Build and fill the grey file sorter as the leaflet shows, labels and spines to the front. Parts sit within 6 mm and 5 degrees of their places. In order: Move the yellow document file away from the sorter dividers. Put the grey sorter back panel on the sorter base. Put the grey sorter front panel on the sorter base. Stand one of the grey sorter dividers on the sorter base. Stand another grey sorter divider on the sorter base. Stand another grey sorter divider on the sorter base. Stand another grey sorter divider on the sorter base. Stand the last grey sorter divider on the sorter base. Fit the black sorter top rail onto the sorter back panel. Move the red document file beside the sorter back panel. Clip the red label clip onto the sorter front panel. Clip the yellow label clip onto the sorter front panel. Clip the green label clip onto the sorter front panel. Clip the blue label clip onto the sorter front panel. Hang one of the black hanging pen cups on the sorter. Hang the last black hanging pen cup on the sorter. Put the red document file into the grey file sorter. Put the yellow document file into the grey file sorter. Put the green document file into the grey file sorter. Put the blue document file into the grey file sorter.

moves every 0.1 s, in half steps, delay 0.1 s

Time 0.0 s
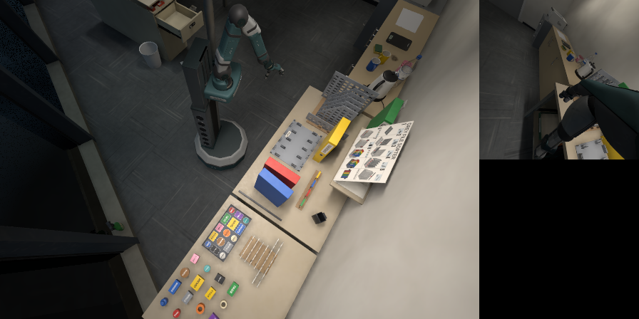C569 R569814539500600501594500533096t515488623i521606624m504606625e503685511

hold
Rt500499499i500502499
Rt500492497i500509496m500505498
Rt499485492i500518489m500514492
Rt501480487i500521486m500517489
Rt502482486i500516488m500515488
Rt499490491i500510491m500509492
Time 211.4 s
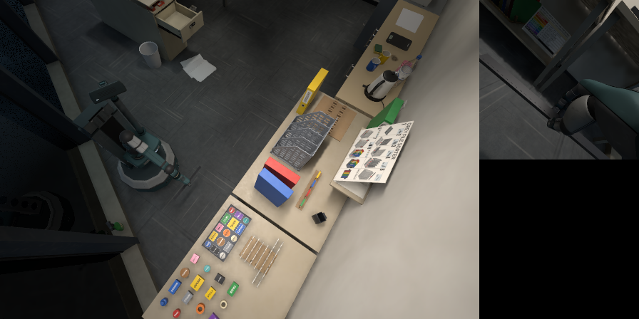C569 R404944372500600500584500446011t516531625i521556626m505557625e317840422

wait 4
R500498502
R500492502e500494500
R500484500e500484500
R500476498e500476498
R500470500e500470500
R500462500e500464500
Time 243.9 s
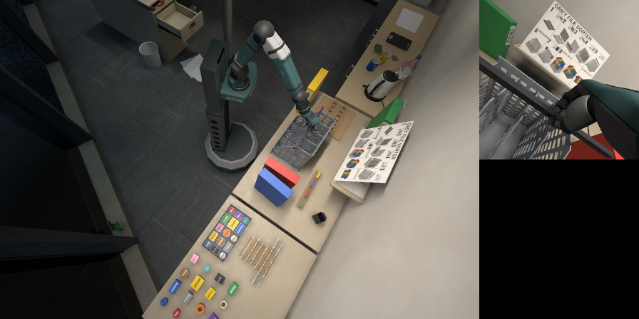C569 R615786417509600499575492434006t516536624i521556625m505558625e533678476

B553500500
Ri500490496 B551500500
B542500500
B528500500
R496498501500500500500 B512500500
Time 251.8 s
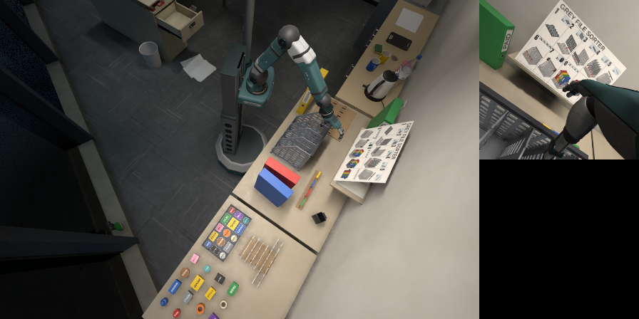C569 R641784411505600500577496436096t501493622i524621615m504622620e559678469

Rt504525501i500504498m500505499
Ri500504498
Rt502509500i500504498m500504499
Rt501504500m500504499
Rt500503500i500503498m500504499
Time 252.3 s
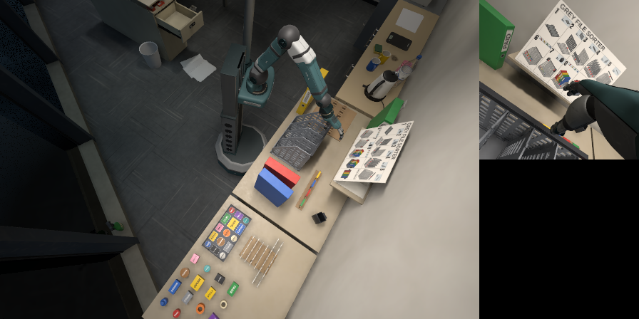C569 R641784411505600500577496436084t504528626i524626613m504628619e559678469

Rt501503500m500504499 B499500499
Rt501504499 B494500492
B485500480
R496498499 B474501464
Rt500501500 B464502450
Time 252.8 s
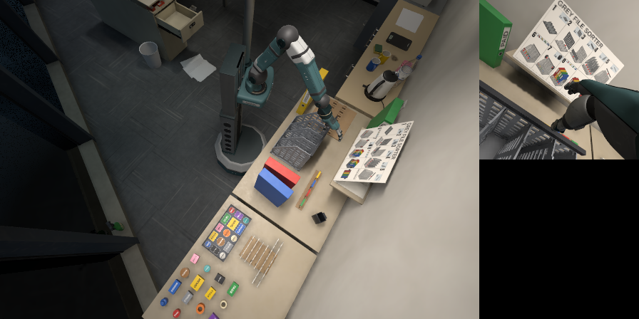C569 R637784409504600500575497434084t505533626i524629611m504634618e556678469

R494498499t500502500 B456502440
Rt500501500 B450503434
Rt500499500 B447504427
Rt500499500 B445504425
B446504429
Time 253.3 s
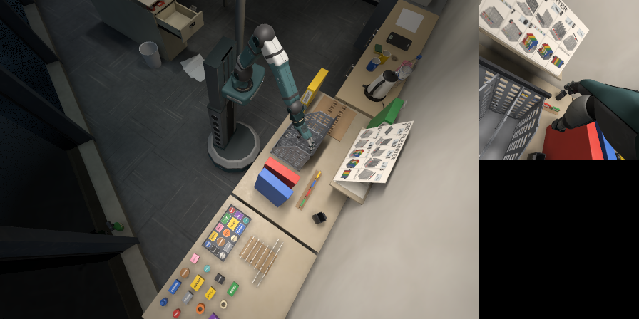C569 R592784393504600499558497419083t506534625i524629611m504634618e528678470

B450503434
Rt500501500 B456503441
B463502451
B472501464
R502500500 B484501479
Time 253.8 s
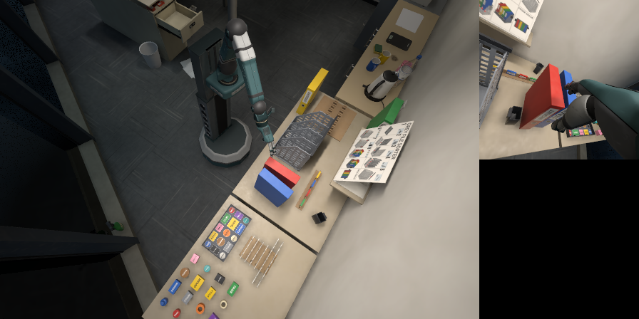C569 R543783389504600498537496407083t506534625i524629611m504634618e499678478

Rt500499500 B495501490
R507502497 B503500490
B509500479
R498500498t500501500 B515500464
B520500451
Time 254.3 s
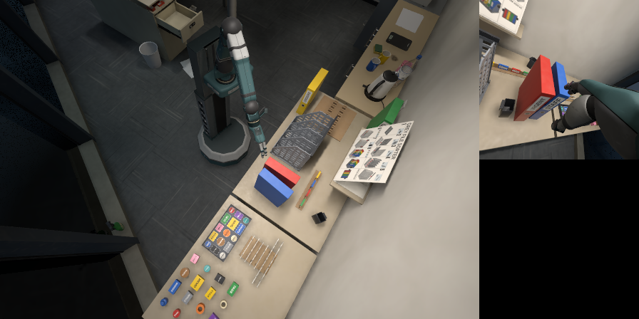C569 R534783387504600497532496405083t506533625i524629611m504634618e495678479

B523499440
R498502498t500499500 B527499431
B530498426
B531498421
Rt500500499 B532498419
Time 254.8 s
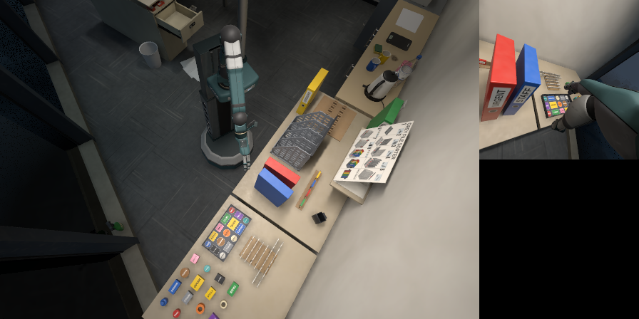C569 R512783367503600497511496401083t506534625i524629611m504634618e494678465

Rt500501500 B531498422
Rt501502499 B530498424
Rt501503499 B528498430
B525498439
Rt501503499 B520499450
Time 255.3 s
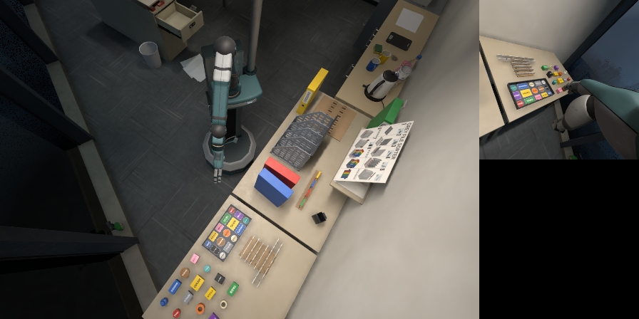C569 R479784349502600496483497401081t506535625i524629611m504634618e488678449

R500498502t501504499 B515499463
R501498504t501504499 B510499476
Rt501504499
R502500500 B505500506
Rt500501500 B511500522
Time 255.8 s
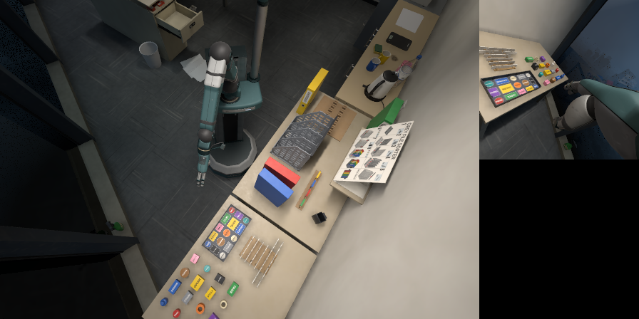C569 R462784344502600496471497404077t507540623i524629611m504634618e484678442

R503500496 B520500537
Rt500499500 B527501551
R502502498t500499500 B534501563
R502500500 B537502569
R502500500500500500500 B539502573
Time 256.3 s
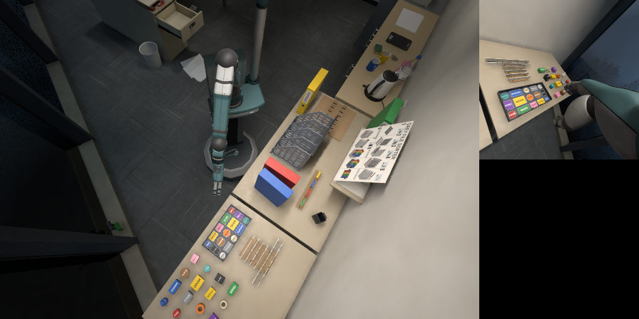C569 R486784331502600496486496401075t508541623i524629611m504634618e493678431

B539502573
B538502568
B533502560
R500498500 B527501549
B519501535
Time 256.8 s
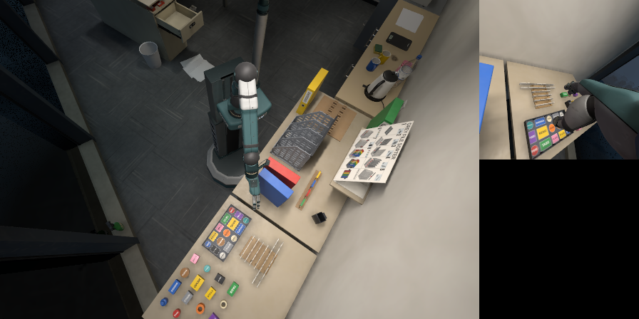C569 R531784316503600497511497401076t508541623i524629611m504634618e512678414

R498498502 B510500519
hold
R495498503
hold
hold
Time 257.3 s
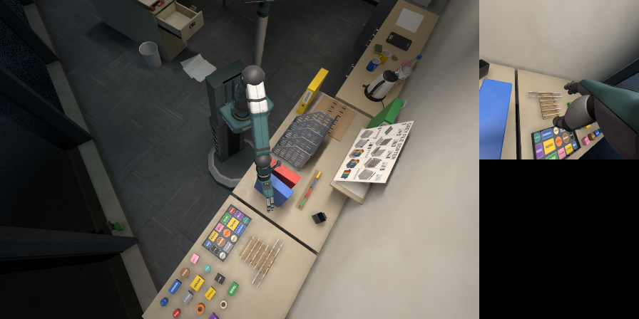C569 R543783314503600497518497402076t508541623i524629611m504634618e518678411

hold
R500500500
hold
hold
R508496512504484511500
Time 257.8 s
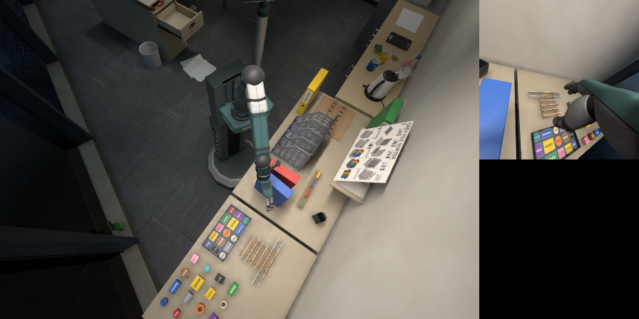C569 R543783314503600497517496402076t508541623i524629611m504634618e518678411

R516492523508466524500
R524494533510450532500
R531498540514438537500
R533498543513432539500
R532498545514430537500
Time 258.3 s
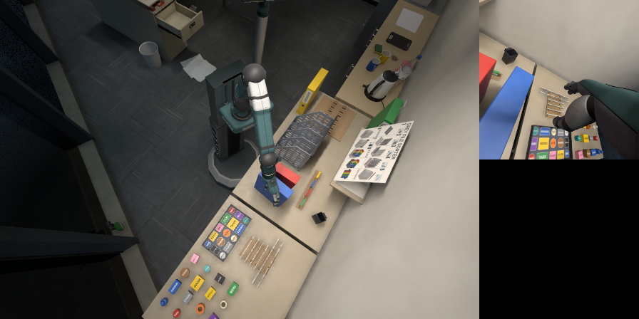C569 R546782320481598502549511413076t508541623i524629611m504634618e519677413

R532496545514428535500
R532496545514428533500
R531496544513428531500
R529494542513426529500
R529494544513424527500
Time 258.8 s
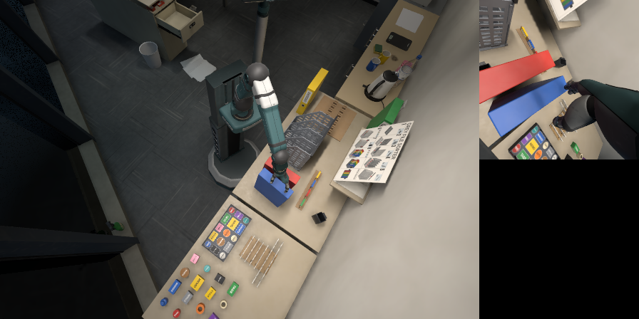C569 R552781330455589492582537456076t508541623i524629611m504634618e523677414

R527494542514424525500
R527494542514424523500
R525494541514424521500
R523494539515424519500
R520496536516426515500
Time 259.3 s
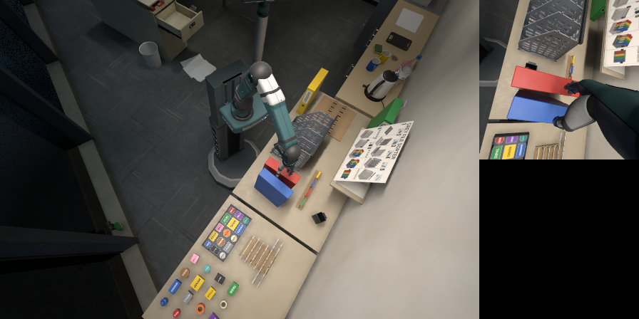C569 R559779340450580467579558522076t508541623i524629611m504634618e526677416

R517502528512440512500
R513506519511458508500
R506504509505478505500
hold
R500500500500500500500
